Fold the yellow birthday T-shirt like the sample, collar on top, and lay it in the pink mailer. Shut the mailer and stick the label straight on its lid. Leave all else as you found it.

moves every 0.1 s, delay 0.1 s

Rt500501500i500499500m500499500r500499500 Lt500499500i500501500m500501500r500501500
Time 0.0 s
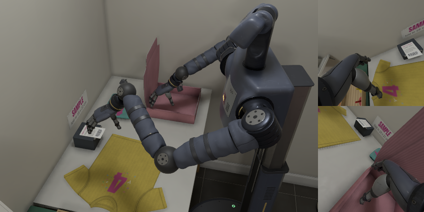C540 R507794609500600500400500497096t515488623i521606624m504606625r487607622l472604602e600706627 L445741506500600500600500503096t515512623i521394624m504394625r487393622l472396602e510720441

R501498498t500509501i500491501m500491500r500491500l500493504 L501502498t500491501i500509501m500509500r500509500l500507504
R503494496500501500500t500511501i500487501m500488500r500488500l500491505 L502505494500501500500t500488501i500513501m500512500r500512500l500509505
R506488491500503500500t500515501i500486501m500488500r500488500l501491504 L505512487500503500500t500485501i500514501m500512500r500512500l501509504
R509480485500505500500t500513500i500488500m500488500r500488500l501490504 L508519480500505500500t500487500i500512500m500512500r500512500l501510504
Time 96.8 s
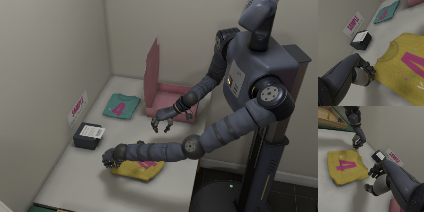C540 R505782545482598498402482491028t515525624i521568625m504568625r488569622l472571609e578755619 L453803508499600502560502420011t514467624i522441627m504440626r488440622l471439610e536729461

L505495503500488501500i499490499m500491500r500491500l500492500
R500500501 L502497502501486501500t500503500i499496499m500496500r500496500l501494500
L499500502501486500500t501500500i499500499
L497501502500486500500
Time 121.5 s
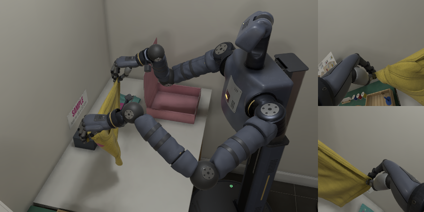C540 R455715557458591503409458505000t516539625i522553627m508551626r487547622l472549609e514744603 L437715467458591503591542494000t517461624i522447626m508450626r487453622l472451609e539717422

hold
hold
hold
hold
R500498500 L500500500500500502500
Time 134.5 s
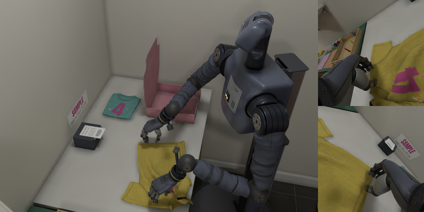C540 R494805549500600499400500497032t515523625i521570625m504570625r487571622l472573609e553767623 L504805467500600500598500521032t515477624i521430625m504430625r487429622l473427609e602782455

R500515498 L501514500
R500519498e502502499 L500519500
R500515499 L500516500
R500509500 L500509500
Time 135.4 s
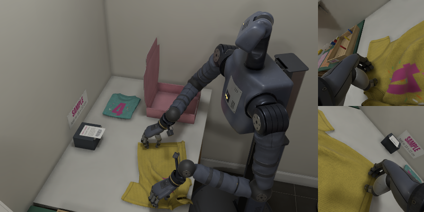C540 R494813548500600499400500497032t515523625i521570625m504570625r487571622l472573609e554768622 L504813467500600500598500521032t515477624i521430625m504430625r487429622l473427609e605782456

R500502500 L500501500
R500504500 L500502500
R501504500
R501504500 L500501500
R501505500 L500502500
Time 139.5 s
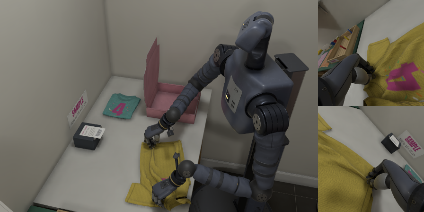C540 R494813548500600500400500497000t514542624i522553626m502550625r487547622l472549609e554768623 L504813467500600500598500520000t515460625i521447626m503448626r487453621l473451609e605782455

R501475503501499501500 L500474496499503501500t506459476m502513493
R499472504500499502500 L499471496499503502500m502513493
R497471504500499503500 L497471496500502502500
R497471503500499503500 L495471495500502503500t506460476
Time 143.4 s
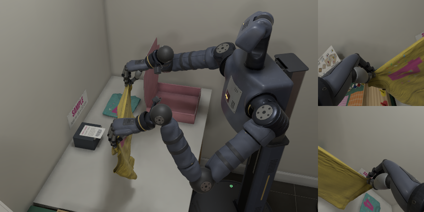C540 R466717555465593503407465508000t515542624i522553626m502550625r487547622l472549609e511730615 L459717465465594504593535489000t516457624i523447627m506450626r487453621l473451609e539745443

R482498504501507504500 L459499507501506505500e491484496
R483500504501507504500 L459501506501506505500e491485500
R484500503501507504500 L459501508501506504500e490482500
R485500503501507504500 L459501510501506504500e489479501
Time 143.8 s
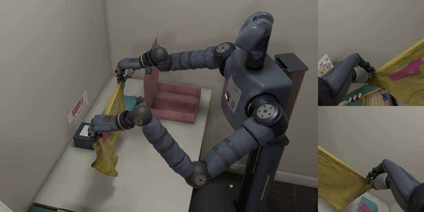C540 R458716557460591508410459517000t515542624i522553626m502550625r487547622l472549609e510729614 L441716469460591509589541481000t516457624i523447627m506450626r487453621l473451609e534737443

R486500504500507504500 L460501509501505504500e490478500
R488501503500506503500 L464502509501505504500e490476498
R490500502501505503500 L471502506501504504500e492479498
R494499501 L481501503
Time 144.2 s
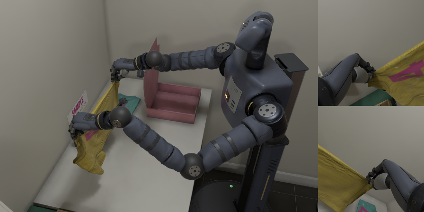C540 R452716559456589513415455525000t515542624i522553627m502550625r487547622l472549609e509728612 L425716473457589513586545475000t516457624i523447627m506450626r487453621l473451609e530726443

R497499501500502501500 L490501502500502502500
L496501501500501501500
hold
hold
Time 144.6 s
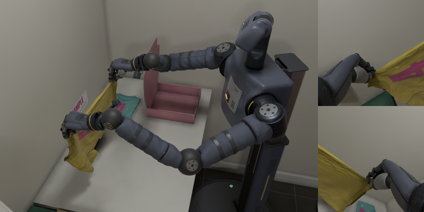C540 R450716559456588515416453527000t515542624i522554627m502550625r487547622l472549609e509728611 L420716474456588514584547473000t516457624i523447627m506450626r487453621l473451609e529725444

L501500500
hold
hold
hold
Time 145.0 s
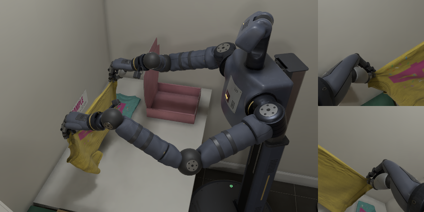C540 R450716559455588515416453527000t515542624i522554627m502550625r487547622l472549609e509728611 L420716474455588514584547473000t516457624i523447627m506450626r487453621l473451609e529725444

hold
hold
hold
hold
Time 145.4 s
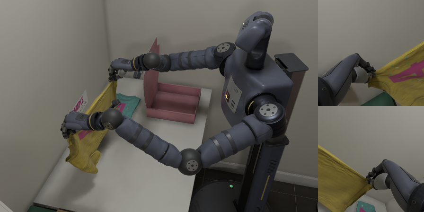C540 R450716559456588515416453527000t515542624i522554627m502550625r487547622l472549609e509728611 L420716474455588514584547473000t516457624i523447627m506450626r487453621l473451609e529725444

hold
hold
hold
hold
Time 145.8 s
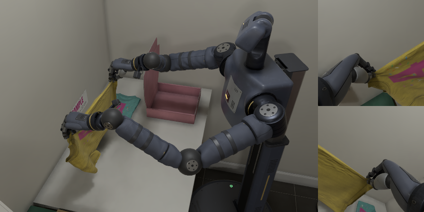C540 R450716559456588515416453527000t515542624i522554627m502550625r487547622l472549609e509728611 L420716474456588514584547473000t516457624i523447627m506450626r487453621l473451609e529725444

hold
hold
hold
hold
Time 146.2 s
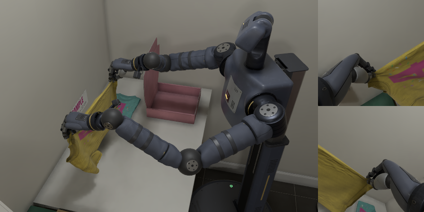C540 R450716559456588515416453527000t515542624i522554627m502550625r487547622l472549609e509728611 L420716474455588514584547473000t516457624i523447627m506450626r487453621l473451609e529725444

hold
hold
hold
R500503500 L500502500
R500508500 L499507500
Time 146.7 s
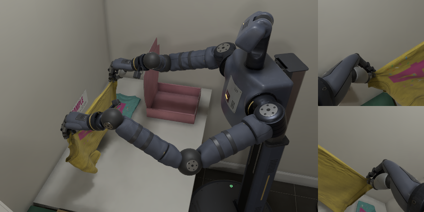C540 R450716559455588514416453527000t515542624i522554627m502550625r487547622l472549609e509729612 L420716474455588514584547473000t516457624i523447627m506450626r487453621l473451609e529725444

R499514499 L499514499
R497520499 L499520499500501500500
R496526498500501500500 L499525498
R496529498 L500528496
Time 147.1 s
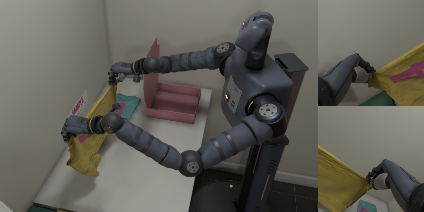C540 R449723558456588515416453527000t515542624i522554627m502550625r487547622l472549609e511733612 L420723474456588515584547473000t516457624i523447627m506450626r487453621l473451609e530729444

R497529497500499500500 L503529495500499501500
R497528497500497500500e509510508 L508527494500497501500
R498523498500495500500 L515523492500495500500
R499518498500493500500 L521519492500493500500
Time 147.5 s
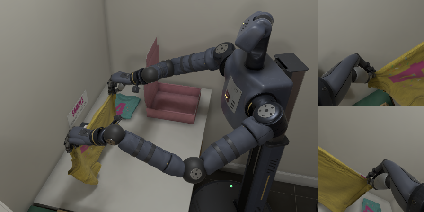C540 R448736557455588514415453525000t515542624i522553627m502550625r487547622l472549609e515738615 L422736471455588513585547475000t516457624i523447627m506450626r487453621l473451609e536739441

R500514498500492500500 L525514492500492500500
R501511499500491500500 L528511494500492500500
R502508500500491501500 L529509494500492500500
R503508499499492500500 L529508495500492500500
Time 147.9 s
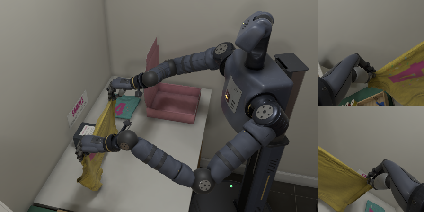C540 R448742556454588508413453514000t515542624i522553626m502550625r487547622l472549609e519740621 L433742468453588508587548486000t516457624i523447627m506450626r487453621l473451609e545749438

R504509499499492500500 L529508496500492499500
R504510499500492500500 L528511497500492499500
R506513499500494500500 L527514496500494500500
R508516498500495500500 L526517497499495500500
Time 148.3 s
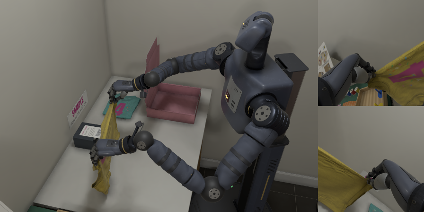C540 R449746555453588502412453504000t514542624i522553626m502550625r487547622l472549609e523741625 L446746466453588502588548496000t516457624i523447627m506450626r487453621l473451609e555758436

R509518497500496500500 L524519497499496499500
R511520497500496500500e510504509 L523520497500496499500
R512521498500496500500 L522520498500496500500
R513520499500496500500 L522521499500496500500
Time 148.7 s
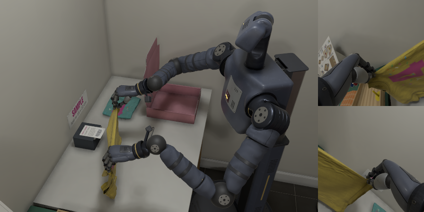C540 R453755554453588499412453498000t514542624i522553626m502550625r487547622l472549609e528743629 L456754464453588499588547502000t516457624i523447627m506450626r487453621l473451609e565765435

R515520499500497501500 L523521499500497500500
R517520500 L523520499
R519520500 L523520499500500501500
R521521499 L522521500
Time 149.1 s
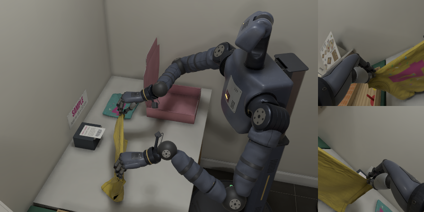C540 R460764554452588498412452496000t514542624i522553626m502550625r487547622l472549609e533747632 L466763464452588497588548505000t516457624i523447627m506450626r487453621l473451609e577770435

R522521500500500501500 L522521500500500501500e528507496
R523520500 L522520500
R523519500500500501500e512505506 L522520500
R524519500 L521520500500500501500
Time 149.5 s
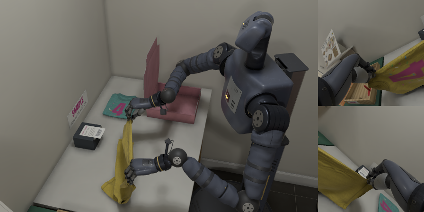C540 R470773553451587497413451496000t514542624i522553626m502550625r487547622l472549609e539750634 L476772464451587498587549505000t516457624i523447627m506450626r487453621l473451609e590773434

R524520501500500501500 L521520500
R524521501 L522519500500500501500
R523520501 L522520500
R523520501500500501500 L523521501
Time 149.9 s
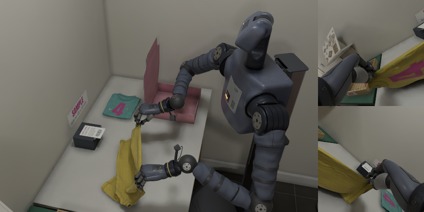C540 R480781554450587497413450496000t514542624i522553626m502550625r487547622l472549609e546754635 L485781464450587498586550505000t516457624i523447627m506450626r487453621l473451609e603775435

R523521501 L523521501
R523521500 L523521500499499501500
R523521500e512505502 L523520500
R523520501 L523520501
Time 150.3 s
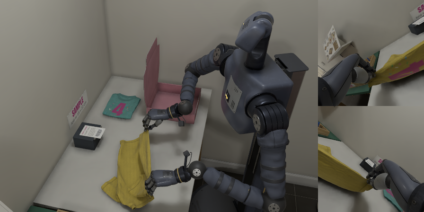C540 R490790554450586497414449496000t514542624i522553626m502550625r487547622l472549609e553757636 L495790464449586497586551505000t516457624i523447627m506450626r487453621l473451609e616775438

R523520502 L523520501
R524520501500500501500 L523520501
R524518501 L524519501500500501500
R525518501 L525518501
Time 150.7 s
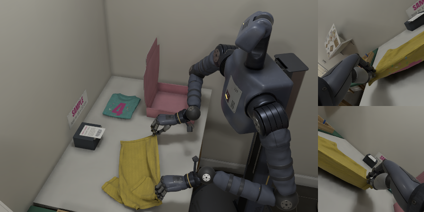C540 R501799554449586497414449496000t514542624i522553626m502550625r487547622l472549609e559759637 L506799465449586497586551505000t516457624i523447627m506450626r487453621l473451609e629773442

R525517501e512504500 L526518501500500501500
R526516501500500501500e511504500 L526517501
R524514501 L524514501
R521512501 L520511501500500501500
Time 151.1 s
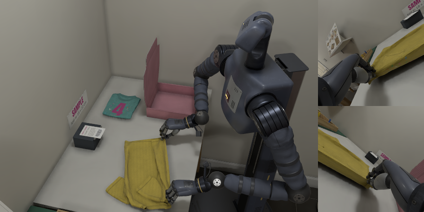C540 R512806555448585497415448496000t514542624i522553626m502550625r487547622l472549609e565761636 L517806465448585497585552505000t516457624i523447627m506450626r487453621l473451609e641770449

R514508501 L514508501
R508505501 L508505500
R503502500500500501500 L504502500
R501501500 L501501500
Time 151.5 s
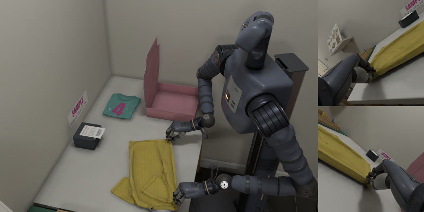C540 R517809555447585497415447496000t514542624i522553626m502550625r487547622l472549609e568762636 L522809466447585497584553504000t516457624i523447627m506450626r487453621l473451609e646768453

hold
hold
hold
Rt506540477i496474488r500501500l500501500 Lt505461476m499512493l500499500
Rt504526487i498485493m503497497r500506500l499506501 Lt503474486i497516493m499504496r500494501l499495500
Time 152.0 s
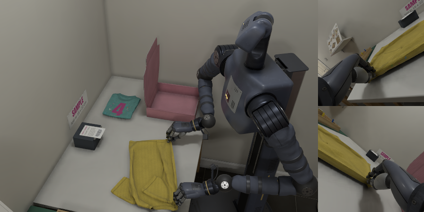C540 R517809555447585497415447496000t514543624i522553627m502550625r487547622l472549609e568762636 L522810466447585497585553505000t516457624i523447627m506450626r487453621l473451609e646769453

Rt502501497i499504499m502509500r499518502l499515501 Lt500499497i498498499m498490500r500489500l497485501
Rt500484500i499514499m501514500r499520501l499518501 Lt499516500i498487499m498486500r500478502l499482500
Rt500480501i498514499m501515500r501512499l501515499 Lt499520501i498483500m499486500r500484500
Rt499481502i498512499m501512501r501507498 Lt499520501i498485498m500488499l501492499
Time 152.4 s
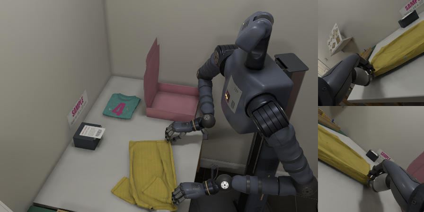C540 R517809555447585497415447496017t515531624i522564626m504563625r487566623l471567610e568762636 L522809466447585497585553505017t515468624i522436626m504437626r487434623l471434610e646769453

Rt500493500i499504499m501506500l501504499 Lt499508500i499495499m500494500l501495500
Rt500499500m500502500 Lt500501500i500501499m500498500l501497500
Ri500499500 Lt500498500
Rt500501500
hold
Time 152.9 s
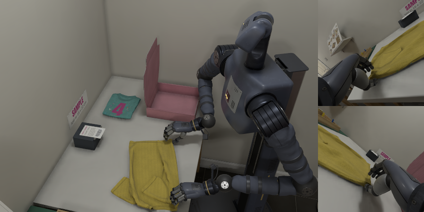C540 R517809555447585497415447496029t515525624i521568625m504569625r487569621l472571609e568762636 L522809466447585497585553505029t515475624i521432625m504431625r487431622l472429609e646769453

hold
R503496500t500502500i500498500m500498500r500498500l500498500 L504496500t500498500i500502500m500502500r500502500l500502500
R507491500500500499500t500507499m500499500r500495500l500496500 L508491500t501493499
R510484501500499498500t500502500m500498500r500498500l500499500 L511482501500500498500t500498500e508489484
R508478503500498497500t500508498i500497499r500496500l500496500 L508473501500501496500t500493499i500503500m500502500e502488471
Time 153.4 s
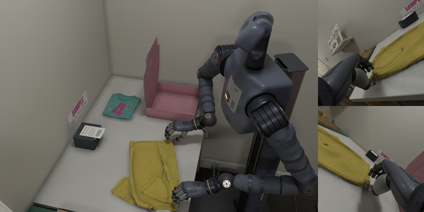C540 R520806555448585497415448495023t515529624i521567625m504567625r487565621l472568609e568761637 L525805466448585497585552505023t515471624i521433625m504433625r487433622l472431609e648766450

R491478508501497494500t500498500i500500501r500501500l500501500 L491469503501503493500t501486496i500507498m500505498e477497456
R472482512502495491500t500505499i500498500m500499500 L472470506501504490500t500499500i499500500m500501500e448508449
R461489510501494489500t500496501i500501500 L459479509500506488500t500507502i500497501m500498501e430513459
R459494506501496490500i500501500r500501500 L454489511499506488500m500497501e425514476
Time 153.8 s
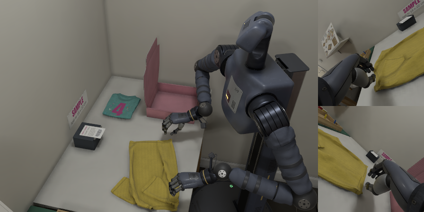C540 R511798559459591495409459489019t515532623i521565625m504566625r487566621l472569609e561752644 L516794468460591500591540500017t515467623i521435625m504435625r487433622l472431609e630768432

R462496502501498492500 L454495513499506490500
R466498500500499492500 L454497514499506491500
R468499499500500493500 L453499515499506492500
R469500498501500493500 L453500516500506493500
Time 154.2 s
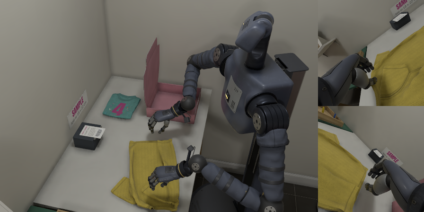C540 R496797559471595495406470487023t515528624i521567625m504566625r487567621l472569609e552748644 L496793474474596501596526491024t515473625i521434625m504434625r487433622l472431609e599772431

R469501498501500493500e479497492 L453501517500506493500
R469500498501500493500e479496491 L454501517499505492500
R469500498501500493500e480497490 L454502517499505492500
R467501497501501493500e480498487 L454504516499506492500
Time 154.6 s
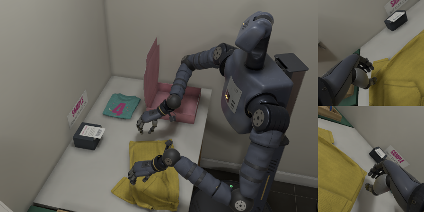C540 R483798559481598497403481486024t515528624i521567625m504566625r487567621l472569609e543747640 L476794482486599502597514482024t515473625i521434625m504434625r487433622l472431609e574770438

R466505495501503491500 L456510515499507493500
R465510492501504490500 L458515513499507494500
R470515489501504492500 L465521511499507495500
R476516489501504493500 L473522508499506496500
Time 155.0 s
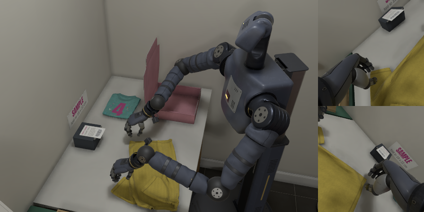C540 R468802555495600499401495491024t515528624i521567625m504566625r487567621l472569609e534749630 L459800488497600501596503471024t515473625i521434625m504434625r487433622l472431609e555763447

R484512492501504495500 L483518505499503498500
R490507495 L490511503500502499500
R496503498500501499500 L496505502500501500500
hold
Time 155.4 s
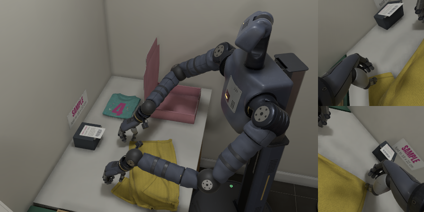C540 R464806553500600500400500495024t515528624i521567625m504566625r487567621l472569609e530751624 L453806490500600500595500468024t515473625i521434625m504434625r487433622l472431609e550761451

R500500500
hold
R501501500 L500502499
R501507500 L500507500
R501513501 L500513500
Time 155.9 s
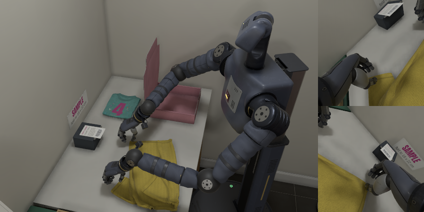C540 R464806553500600500400500495024t515528624i521567625m504566625r487567621l472569609e530751624 L453806490500600500595500468024t515473625i521434625m504434625r487433622l472431609e550761451

R501516500 L500516500
R501515500 L500515500
R501509499 L501509500
hold
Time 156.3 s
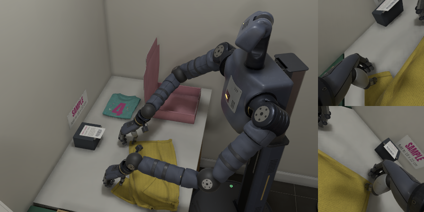C540 R464813553501600500400501495024t515528624i521567625m504566625r487567621l472569609e532753622 L453813490500600500595500468024t515473625i521434625m504434625r487433622l472431609e551762453

L500500500
hold
R500500501
R500501501 L500501500
R500502500 L500502500
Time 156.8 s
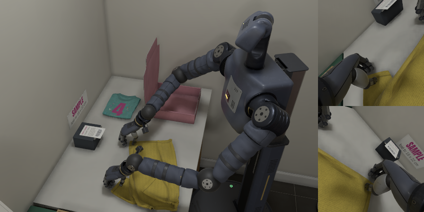C540 R464813553500600500400500495024t515528624i521567625m504566625r487567621l472569609e532753623 L454813490500600500595500468024t515473625i521434625m504434625r487433622l472431609e551762453

R500503500 L500503500
R501503500 L500503500
L500503500
L500504500
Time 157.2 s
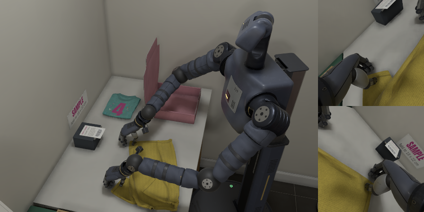C540 R464814553500600500400500495023t515528624i521567625m504566625r487567621l472569609e532753622 L453814490499600500595501468024t515473625i521434625m504434625r487433622l472431609e551762453

R500503500t500498501
Lt500499499
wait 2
L500504499
Rt500497500
Rt500503500i500496500m500497500r500496500l500496500 Lt500497500i500504500m500504500r500505500l500505500
Rt500504500i500495500m500496500l500495500 Lt500497501i500505500m500505500r500506500
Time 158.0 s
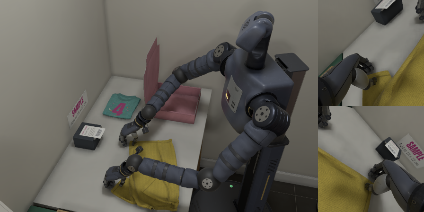C540 R464814553500600500400500495022t515529624i521566625m504565625r487566621l472568609e532754622 L453814490500600500595501468023t515473624i521434625m504434625r487434622l472432609e550762453

Ri500495500m500496500r500495500l500495500 Li500505500m500505500r500506500l500506500
Rt500504500i500495500m500496500r500495500l500495500 Lt500496500i500506500m500505500r500506500l500506500
Rt500504500i500495500m500496500r500495500l500495500 Lt500495500i500505500m500505500r500506500l500506500
Rt500504500i500495500m500496500r500495500l501495500 Lt500494500i500506500m500505500r500506500l500506500
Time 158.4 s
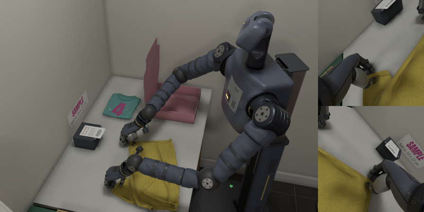C540 R464814553500600500400500495012t515532624i521559626m504560625r487559621l472561609e532754622 L454814490499600500595501468013t514469624i521441626m504441625r487443622l472440610e550762453

Rt500505500i500494500m500496500r500495500l501494500 Li500506500m500505500r500506500l500506500
R499504500t500505500i500494500m500496500r500495500l500495500 Lt501494500i500506500m500505500r500506500l501506500
Rt500505500i500494500m500496500r500495500l500495500 Lt501494500i500506499m500505500r500506499l501506500
Rt500505500i500494499m500495500r500495500l500495500 Lt501493500i500506499m500505500r500505499l501505500
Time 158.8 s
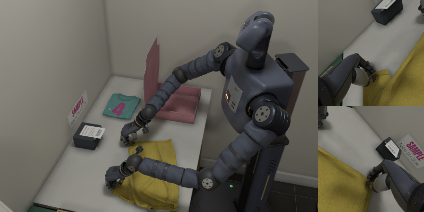C540 R464814553500600500400500495002t514537625i521553626m504555625r487553622l472555609e532754622 L454814490499600500595501468001t514464625i521448626m504447626r487450622l472448610e550762453

Rt501506500i500494498m500495500r500495500l500495500 L500505500t501493500i500505499m500506500
Rt501507500m500495500r500495500l500496500 Lt501495499i500502499m500501499
Rt501508499m500495500 Lt502480493i499510496m500505497
Rt501508499m500496500 Lt505464483i497518492m501509495
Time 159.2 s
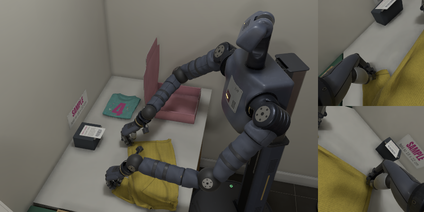C540 R464814553500600500400500495000t514540626i521550625m504550626r487547622l472549609e532754622 L454814490499600500595501468000t514462625i522451625m504451625r487453621l473451610e550762453

R499504501t502518493i499492497m500496498 L500505499t507455474i497523488m501512494
Rt505533484i498483493m501493495
Rt507545475i497476488m501488493
Rt507542476i497475487
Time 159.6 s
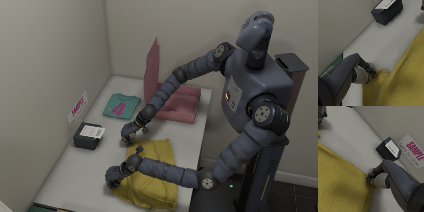C540 R464814553500600500400500495000t514547624i522550626m505549625r487547622l472549609e532754622 L453814490499600500595501468000t513459625i521451625m506451625r487453621l473451610e551762453

R500504500
Rt507538477
Rm501487493
hold
hold
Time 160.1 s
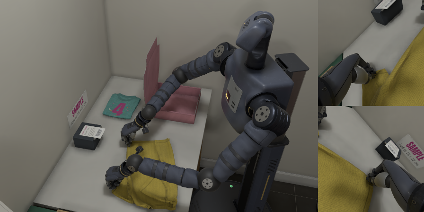C540 R464814553500600500400500495000t513549623i522549625m504548625r487547622l472549609e532754622 L453814490499600500595501468000t513459625i521451625m506451625r487453621l473451610e551762453

Ri496476487
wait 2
R500503500500500500500 L500501499500499500500
R501500500500500501500t508537477 L501496498500498501500
R501495500500500502500 L503488498500497502500
